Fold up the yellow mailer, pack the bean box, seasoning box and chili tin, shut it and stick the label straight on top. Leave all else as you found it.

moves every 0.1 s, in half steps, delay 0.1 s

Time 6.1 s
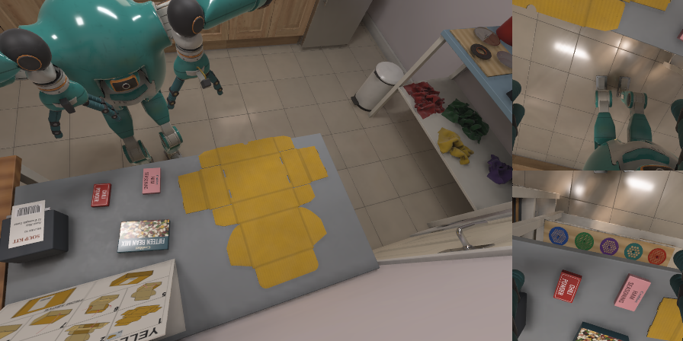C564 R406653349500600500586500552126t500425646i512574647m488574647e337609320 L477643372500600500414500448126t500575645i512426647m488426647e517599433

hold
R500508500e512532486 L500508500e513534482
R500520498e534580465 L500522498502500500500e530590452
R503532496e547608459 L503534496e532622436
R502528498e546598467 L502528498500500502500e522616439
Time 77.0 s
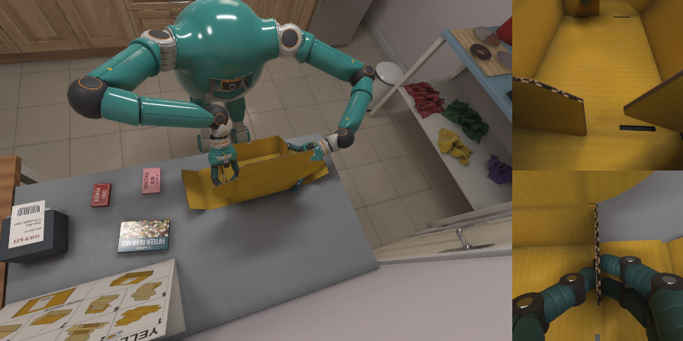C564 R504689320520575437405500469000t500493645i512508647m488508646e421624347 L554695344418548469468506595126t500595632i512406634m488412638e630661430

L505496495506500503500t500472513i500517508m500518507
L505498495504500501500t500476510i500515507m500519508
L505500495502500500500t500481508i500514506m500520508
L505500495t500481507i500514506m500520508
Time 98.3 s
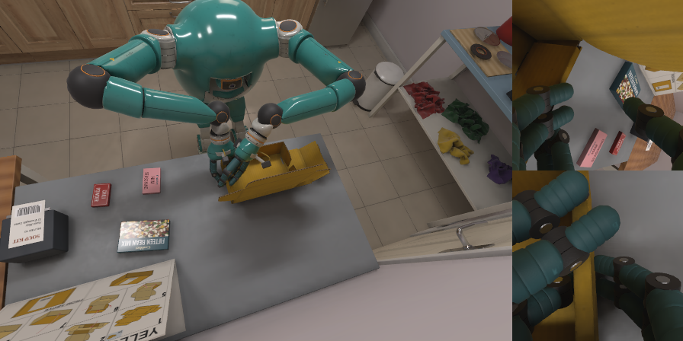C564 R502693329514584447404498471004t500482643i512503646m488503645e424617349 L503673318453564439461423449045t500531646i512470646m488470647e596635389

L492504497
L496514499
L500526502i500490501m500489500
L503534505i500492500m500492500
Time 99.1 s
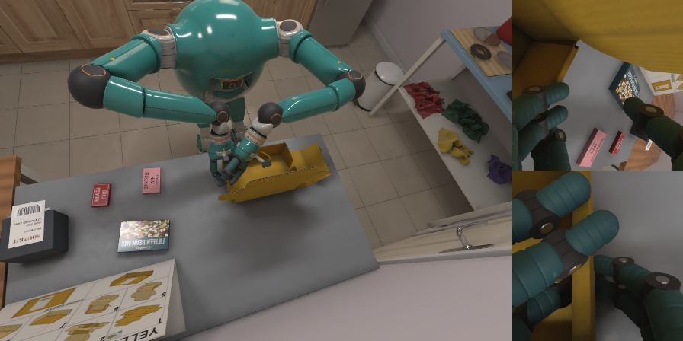C564 R502693329514584447404498471003t500481644i512503646m488502645e425617349 L503673319453564439461423449046t500531646i512469646m488468647e596636389

Lm500489501
L501536496
Lm500487502
Li500486501
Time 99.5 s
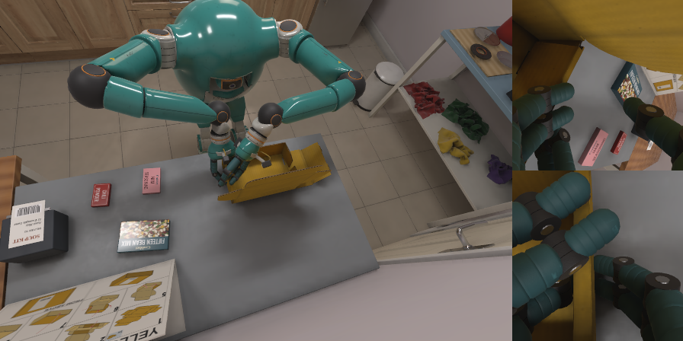C564 R502693329514584447404498471003t500482644i512503646m488502645e425617349 L503673319453564440461424449043t500531646i512472646m488472646e596636389

Lm500486502
R500502498500500500500 Li500485501m500485502
hold
Li500484502m500484502
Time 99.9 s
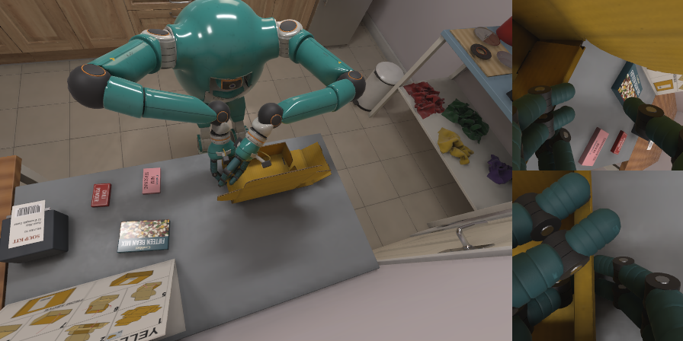C564 R502693329514584447404498471003t500481644i512502645m488502645e424617349 L503673319453564440461424449042t500531646i512472646m488472646e596636389

hold
R501502496 Li500483502m500484502
Lm500483502
hold
Li500482502
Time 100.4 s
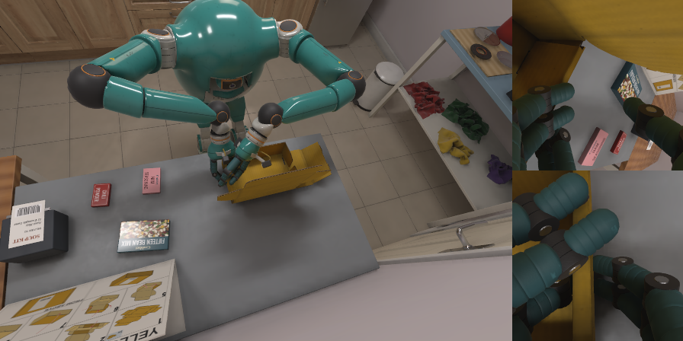C564 R502693329514584447404498471003t500481644i512502645m488501645e424617349 L503673319453564440461423449043t500531646i512471646m488471647e596636389

Li500482501
Lm500483501
Li500482501
Li500481501
Rt500512496i500487494m500487494 Lm500483501
Rt500505499i500494498m500495498
Rt500499500i500501500m500501500 Li500481501m500483501
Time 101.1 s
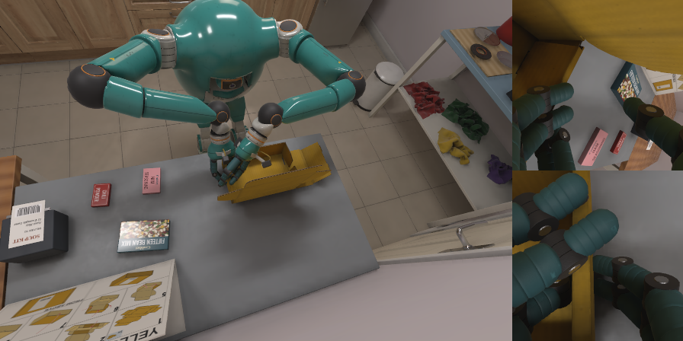C564 R502693329514584447404498471004t500480644i512502646m488502645e424617349 L503673319453564440461423449044t500531646i512471646m488471647e596636389

Rt500498500i500502500m500502500 Li500481501
Rt500497499i500503499m500503499
Rt500497500i500504500m500504500 Li500480501
Rt500489500i500519500m500519500
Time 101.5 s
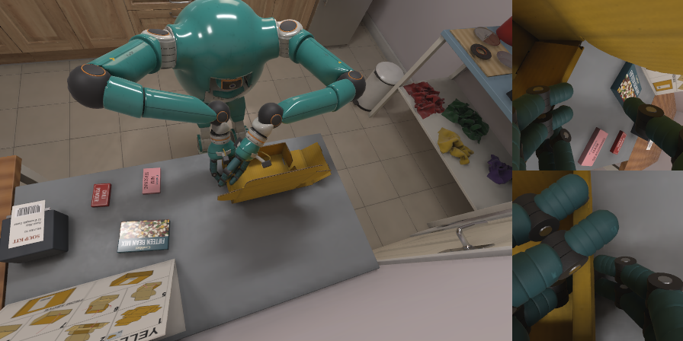C564 R502693329514584447404498471010t500477644i512505645m488505645e424617349 L503673319453564439461423449044t500531646i512471646m488470647e596636389

Rt500481501i500527501m500527501
Rt500474501i500532501m500533501
Rt500472501i500532500m500532501
Rt500472500i500530500m500531500 Li500480501
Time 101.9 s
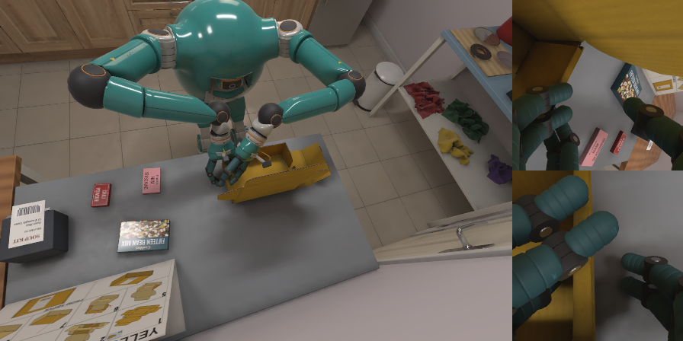C564 R502693329514584447404498471078t500447646i512543647m488542647e424617349 L503673319453564439461423449045t500531646i512470646m488470647e596636389

Rt500474500i500528500m500529500
Rt500481499i500526499m500523500
Rt500491500i500518499m500515500
Rm500510499
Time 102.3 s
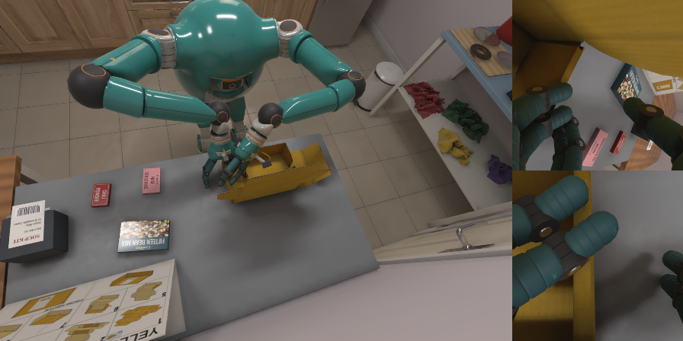C564 R502693329514584447404498471126t500425645i512573646m488571647e424617349 L503673319453564439461423449045t500531646i512470646m488470647e596636389

hold
hold
Lm500485501
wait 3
R499492504
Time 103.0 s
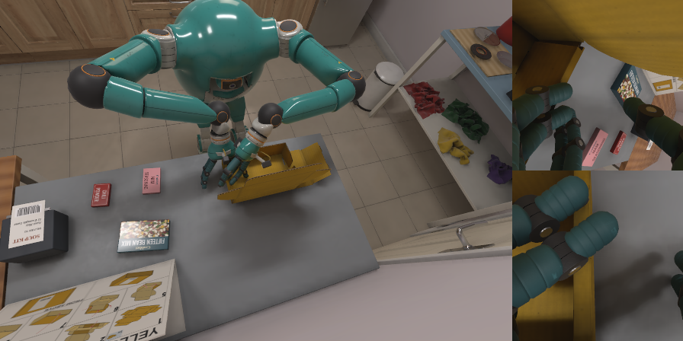C564 R502693329514584447404498471126t500425646i512574646m488574646e424617349 L503673319453564439461423449045t500531646i512470646m488470647e596636389

R500478512502498498500
R495454519509496495500
R486434524519492493500
R477430517522482489500
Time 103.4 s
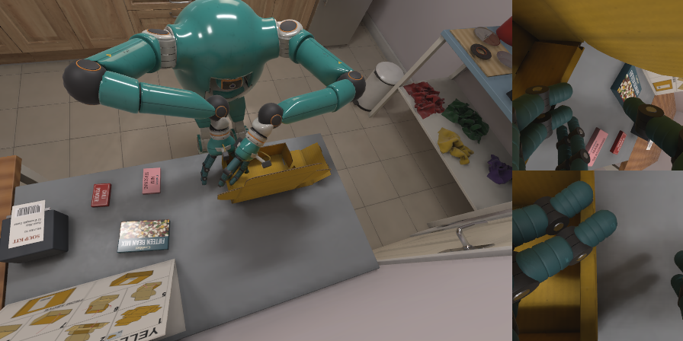C564 R501685333517586452405501469126t500425646i512574646m488574646e417614353 L503673319453564439461423449045t500531646i512470646m488470647e596636389

R467434505518470487500
R455452491504456484500 Li500479502m500486501
R448470480489446482500
R447484476481442481500
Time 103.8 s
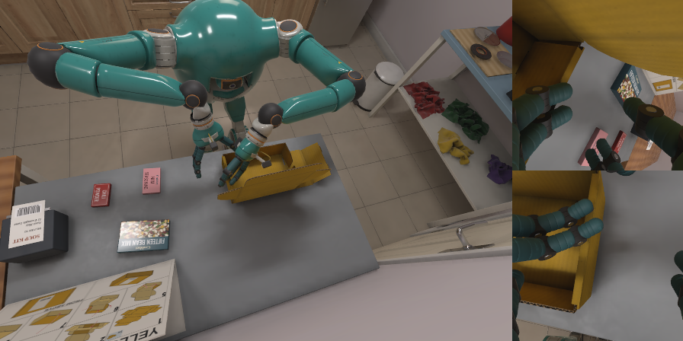C564 R493673334537586466418514445126t500425646i512574646m488574646e394619364 L503673319453564439461423449045t500531646i512470647m488470647e596636389

R451490474478442482500 Li500479501
R467498477480444483500
R483506477486448484500
R495512477490448484500
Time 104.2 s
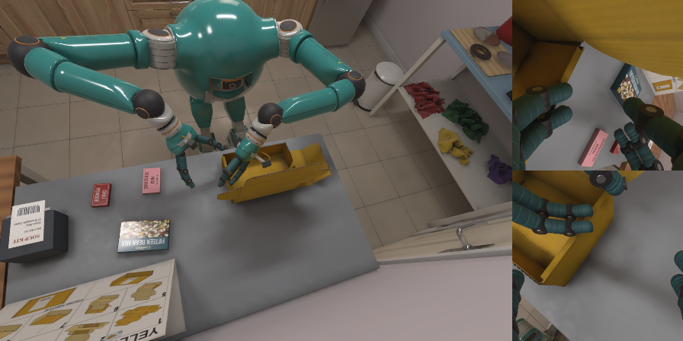C564 R485670329564574478454513412126t500425646i512574646m488574646e380626375 L503673319453564439461423449045t500531646i512470647m488470647e596636389

R504518476494446487500
R512522476496444487500
R518524476496442485500
R520526477497440483500
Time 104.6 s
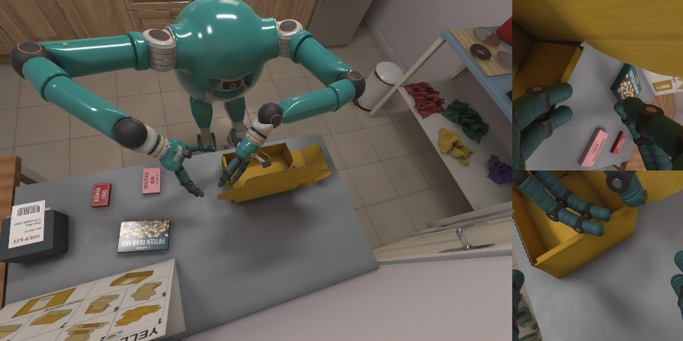C564 R487674325574567501490512401126t500425646i512574646m488574646e384629368 L503673319453564439461423449045t500531646i512470647m488470647e596636389

R525530482497446483500 Lm500487501
R532534489496458485500
R529532496497474491500
R522526499
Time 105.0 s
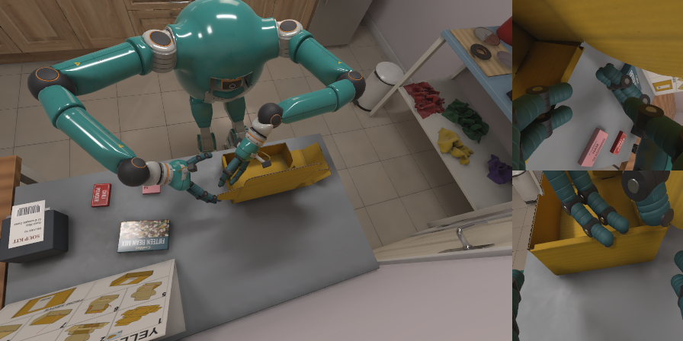C564 R493680323576559527527509404126t500425646i512574646m488574646e394636357 L503673319453564439461423449045t500531646i512470647m488470647e596636389

R512514500500498500500
hold
hold
hold
hold
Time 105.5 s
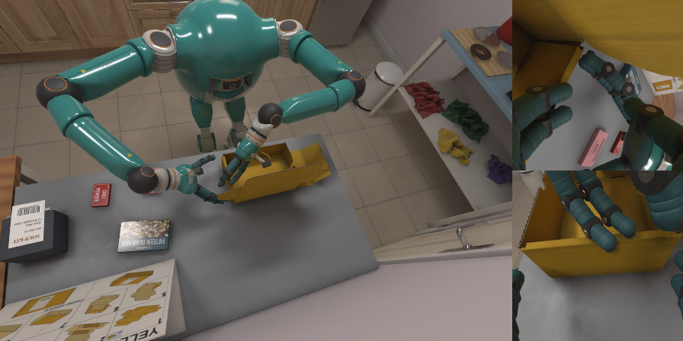C564 R495682324576558529529509405126t500425646i512574646m488574646e395637356 L503673319453564439461423449045t500531646i512470647m488470647e596636389

R501504496
R499504494
R499504494 Lm500488500
hold
hold
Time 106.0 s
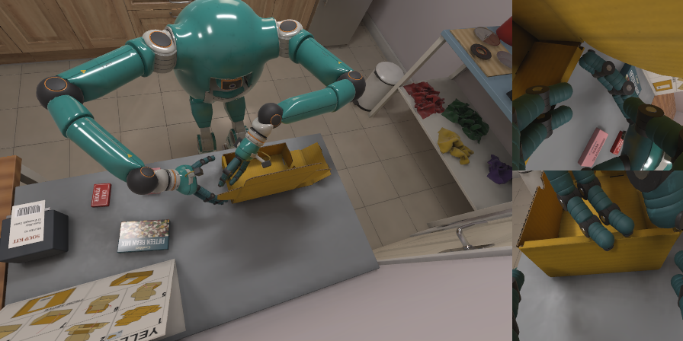C564 R495683323576558529529509405126t500425646i512574646m488574646e395637356 L503673319453564439461423449044t500531646i512470647m488470646e596636389

Li500478501
R501502496 Lm500487501
Rt500497498i500503499m500503499
Rt500488493i500512494m500512494
Rt500479486i500521488m500521488 Lm500487502
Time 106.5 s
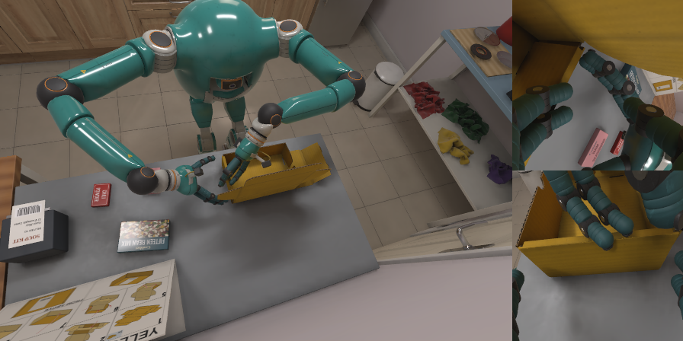C564 R495683323576559529529509405126t500421644i512578645m488578645e395637356 L503673319453564439461423449044t500531646i512470646m488470646e596636389

Rt500477482i500524484m500524484
Ri500518487m500518487
hold
Li500477501
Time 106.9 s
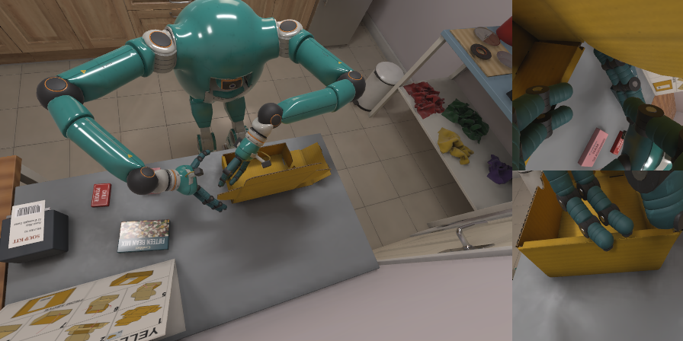C564 R495683323576558529529509405126t500399627i512601630m488601630e395637356 L503673319453564439461423449044t500531646i512470646m488470647e596636389

hold
R502502498
R520510503500502500500
R543520509500504500500
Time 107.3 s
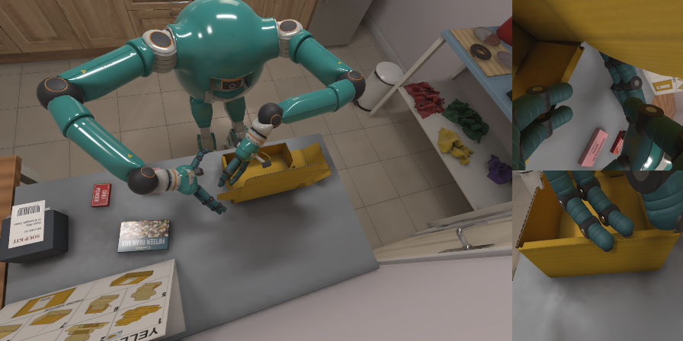C564 R497683324576559528529509405126t500398626i512602629m488602629e396637355 L503673319453564439461423449044t500531646i512470647m488470647e596636389

R549526510
R543524509
R528516504
hold
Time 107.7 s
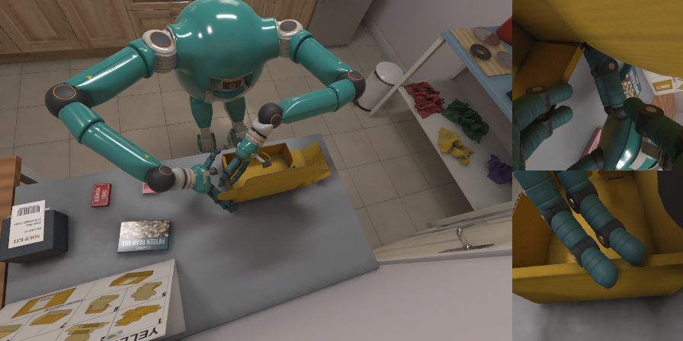C564 R506688326576559527528509404126t500398626i512602629m488602629e400639352 L503673319453564439461423449044t500531646i512470647m488470647e596636389

R500502498
hold
Rt500502502i500497502m500497502
Rt500511509i500488507m500488507
Rt500512510i500487508m500487508
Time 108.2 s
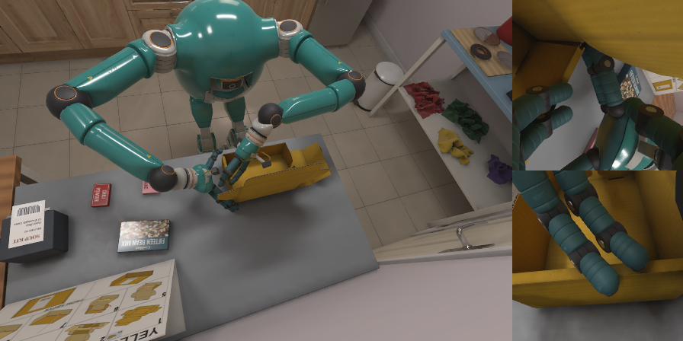C564 R506688326576559527527509404126t500404631i512595633m488595633e400639352 L503673319453564439461423449044t500531646i512470647m488470647e596636389

Rt500512510i500488508m500489507 Li500476501
Rt500511508i500489508m500490507
Rt500498499i500494504m500493505
Ri500499500m500493504
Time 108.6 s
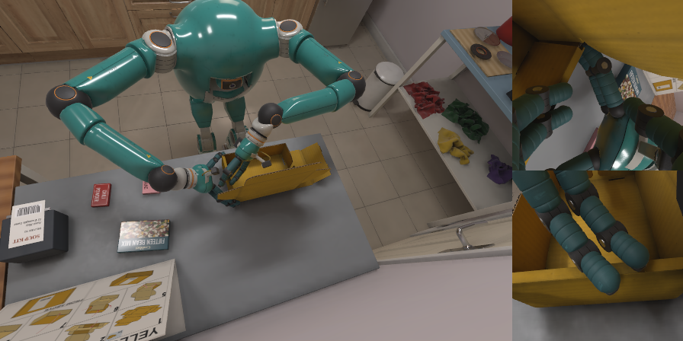C564 R506687326576559527528509404126t500411637i512587639m488585640e400639352 L503673319453564439461423449044t500531646i512470647m488470647e596636389

Rt500509504i500493503m500494502 Lm500488502
Rt500520510i500485507m500487505
Rt500530512i500477509m500480507
Rt500527511i500478509m500478508
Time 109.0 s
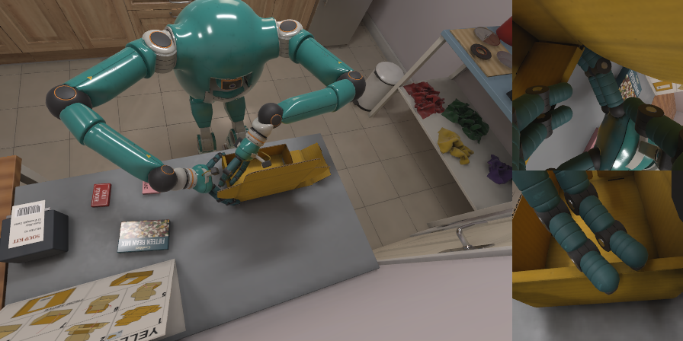C564 R505687326576559527528509404126t500414638i512582641m488581642e400639352 L503673319453564439461423449045t500531646i512470647m488470647e596636389

hold
Ri500481507m500478507
hold
hold
hold
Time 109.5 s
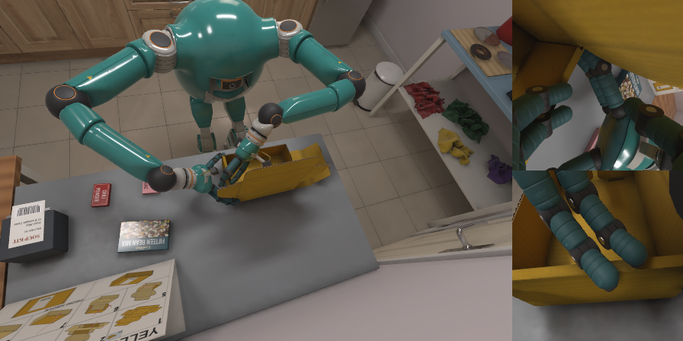C564 R505687326576558527528508404126t500414638i512580642m488580642e400639352 L503673319453564439461423449045t500531646i512470647m488470647e596636389

R502508498t500515507i500490505m500487505 L501524494500500500500t500503500i500473500m500485501
R502512498t500502501i500498501m500498501 L501512494500502500500i500472500
R502512498t500501500i500499500m500499500 L504490499m500485500
Rt500501501m500500501 L513472506502500500500t500501500
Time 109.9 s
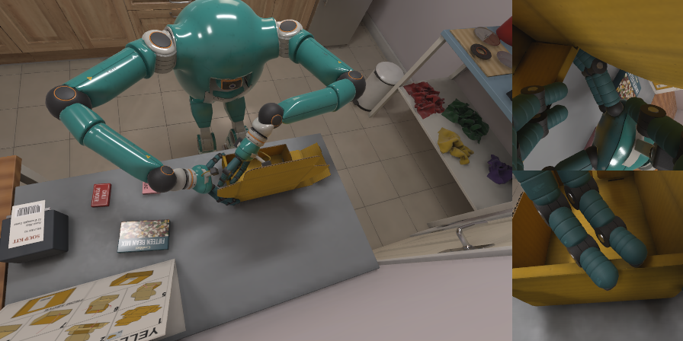C564 R505688326577558527528508404126t500411637i512582641m488581642e400640352 L503671319453565440460424450057t500534646i512460648m488461648e596635390

Ri500499501m500499501 L521472511500502500500m500494499
Rt500504502i500502499m500500501 L526478516i500505500m500507500
Rt500509505i500498502m500495502 L544480527500502498500i500519500m500511499e543486535
Rt500509505i500496502 L565476538501504496500i500521500m500511500e553480549
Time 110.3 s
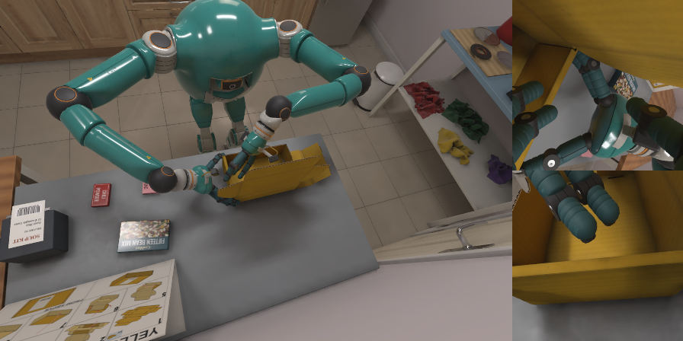C564 R505689326576558527528509404126t500412637i512583640m488582642e400640352 L510666323452565441459424450061t500534646i512452647m488461647e602632395

Rt500506503 L580476545501508496500i500514499m500506499e563484562
Rm500496502 L588484546503510494500i500507499e566490571
Rt500503502i500498501m500497501 L594494547504512490500
Rt500504503i500497502m500496502 L594500545504514488500
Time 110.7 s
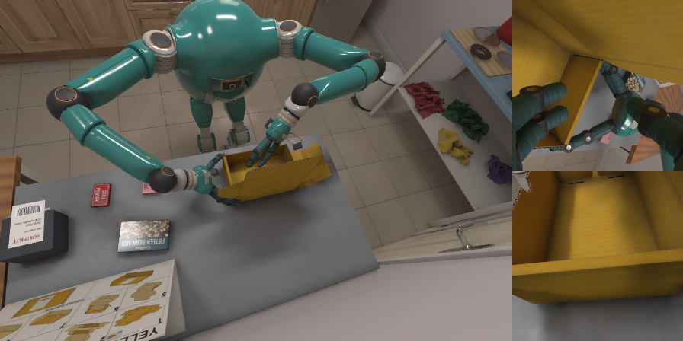C564 R506689326576558527528509404126t500413637i512582641m488582642e400640352 L529662334452568445452427452051t500534646i512466646m488467646e616629410

Rt500506503i500495502m500495502 L596504545504514488500
Rt500506503i500496502 L596504543504514488500
Rt500504502i500497501m500497501 L596506543504516488500
Ri500498502m500497502 L595508539504516486500e529500571
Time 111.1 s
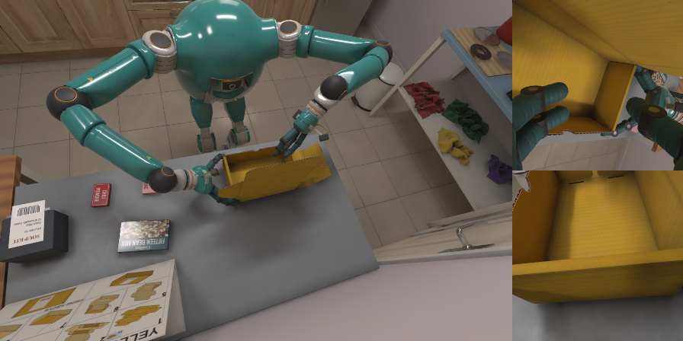C564 R506689326576558527528509404126t500413637i512582641m488582642e400640352 L550663344452573452440432456051t500534646i512466646m488467646e626631428

Rt500505503i500496502m500495502 L598512531504518484500e521498562
Rt500507504i500494503m500493503 L600518524507522483500e515502547
Rt500505503i500495502m500495502 L600522518507524481500
Rt500504502i500497501m500497501 L599524513505526481500
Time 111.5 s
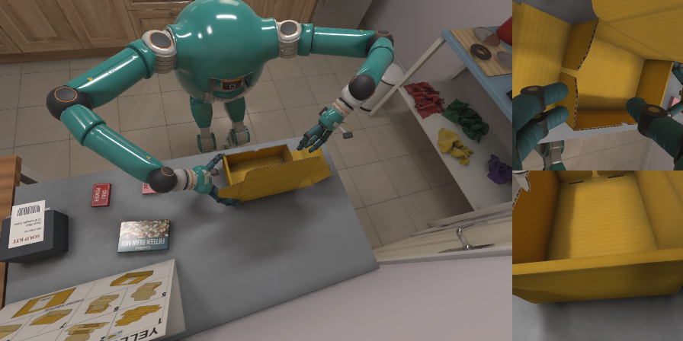C564 R506689326576558527528509404126t500412637i512582641m488581642e400640352 L575667351455582464425444466051t500534646i512466646m488467646e630631439

Rt500503502i500498501m500498501 L597530511505526479500
L594532510505524479500
Rt500505502i500496502m500495502 L574538507505520483500
R500502500m500495502 L548546503504516486500
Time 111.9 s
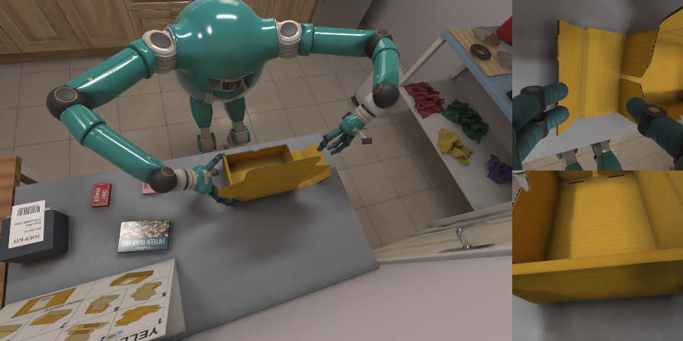C564 R506689326576558527528509404126t500412637i512582641m488582642e400640352 L592674354461588473414455477051t500534646i512466646m488467646e631634441

Rt500503502i500497502m500496502 L522542499
Rt500505503i500495503m500495503 L506530499501502496500
Rt500510506i500491504m500491504 L500516500500502498500
Rt500512506i500490504m500490504
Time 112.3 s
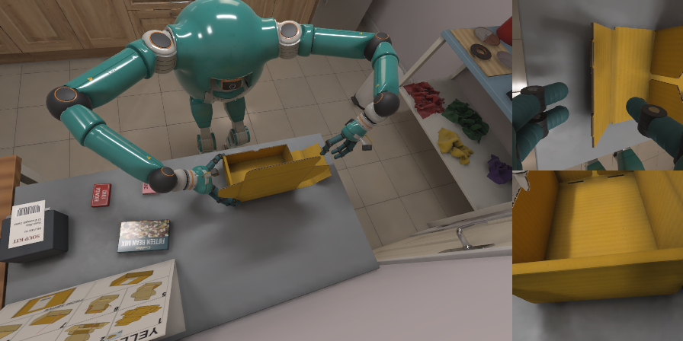C564 R505689326576559527527509404126t500413638i512582642m488581642e400640352 L595680354463590476411458480051t500534646i512466646m488467646e631635440

Rt500508504i500494503m500493503
Rt500505503i500497502m500496502
Rt500502502i500499501m500498501 L498504500
Rt500501501i500499501m500499501 L500528498500500502500
Ri500499501 L501552496499502506500
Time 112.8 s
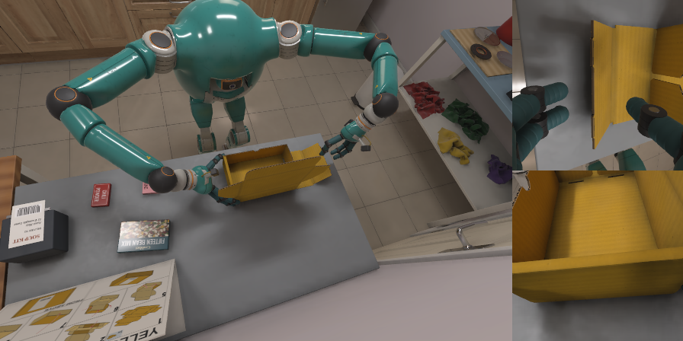C564 R505689326576558527527508404126t500412638i512582641m488581642e400640352 L594683354462590476412458480051t500534646i512466646m488467646e631636440

Ri500499500m500499500 L499552496496502514500e503510507
Ri500499500m500499500 L492538497493502521500
Rt500502501 L483518495491504529500
Ri500501500 L473504494491506533500
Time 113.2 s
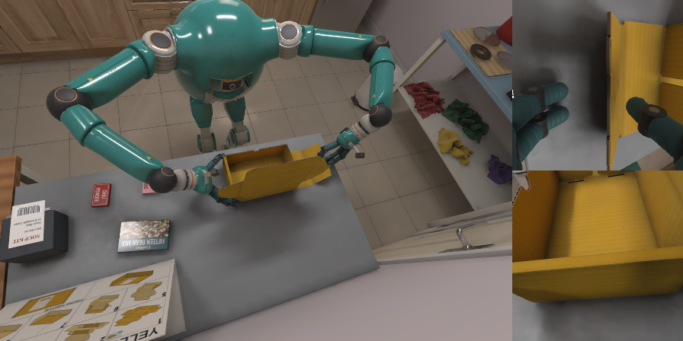C564 R505689326576559527528509404126t500412637i512583641m488582642e400640352 L591691353446580473421441486051t500534646i512466646m488467646e632639442

Rm500499500 L469496491491504533500
L467492493491504529500
Rm500500501 L467474493489504517500
Rm500500501 L466454495488500502500
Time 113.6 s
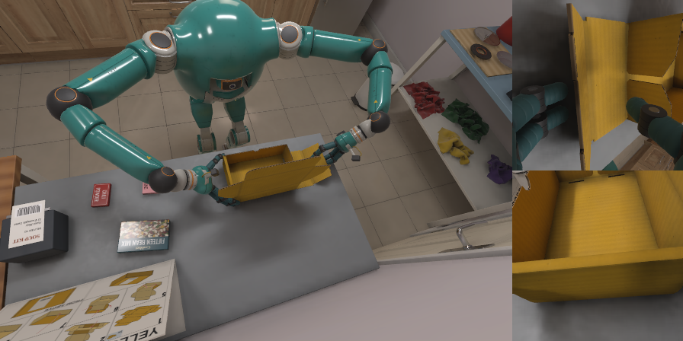C564 R506689326576559527528509404126t500412637i512585640m488582641e400640352 L585688351433568470431428492051t500534646i512466646m488467646e633642442

L462442494489498494500
Rt500501500m500499500 L455442493489498490500
Rm500500499 L445446489490498488500i500502500
L437452486488498488500
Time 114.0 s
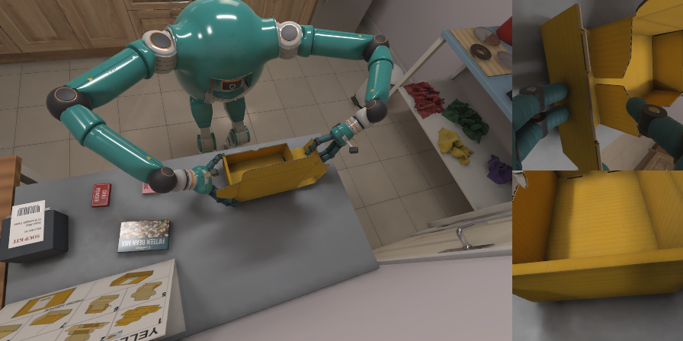C564 R505689326576559527527509404126t500412637i512585640m488583641e400640352 L573675349439570462425434498052t500534646i512466646m488464646e632638442

Rt500501501 L429462485488498488500m500502500
Rt500503502i500495502m500497501 L424472484489498490500m500504500
Rt500506504i500492504m500494503 L424484482491498493500m500505500e485488455
Rt500509505i500490504m500492504 L432494483493498495500e486486461
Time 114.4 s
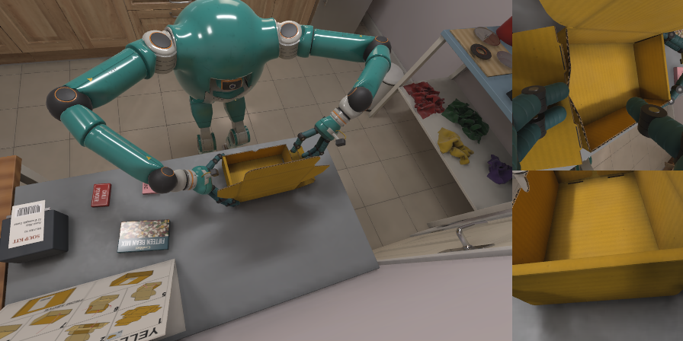C564 R505689326576558527528509404126t500412638i512582641m488581642e400640352 L557669344445571456420440501050t500534646i512467646m488467646e629635434

Rt500508504i500493503m500494503 L476496496494500497500
Rt500505503i500497502m500497502 L527494508496500499500m500500501
Rt500503502i500499501m500498501 L565494512495500503500m500499500
Rt500502501i500499500m500499500 L583496513495502503500
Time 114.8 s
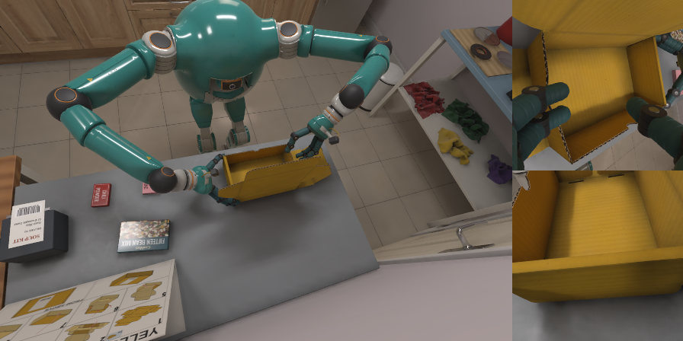C564 R506689326576558527527509404126t500413638i512583641m488582642e400640352 L562668346445570454420440503050t500534646i512467646m488468647e630634437

Rt500501501i500499501 L590500508493502503500
Rm500499500 L590502504493502503500
Ri500499500m500500501 L590506506493502503500
Ri500499500 L585512511495504505500
